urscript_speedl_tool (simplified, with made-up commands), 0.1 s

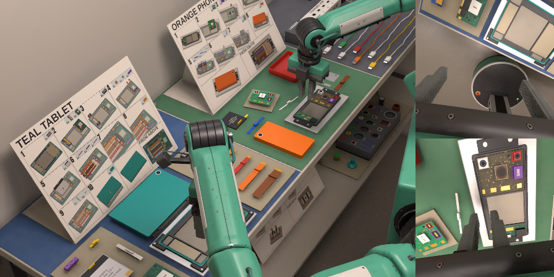R 239 1262 1617, -1 100 0, 82 1 -58, 18. L -38 1091 999, 0 100 0, 34 0 94, 110. Base. Camera 1318, -3 66 75, 100 4 0

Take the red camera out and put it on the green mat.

right: speedl(in_tool([0.148, 0.109, 0.006, 0.00, 0.00, 0.00]), a=5)
right: rq_move(214)
left: speedl(in_tool([-0.001, 0.004, -0.002, 0.00, 0.00, 0.00]), a=5)
left: rq_move(0)
set_base([0.000, 0.000, 0.00])
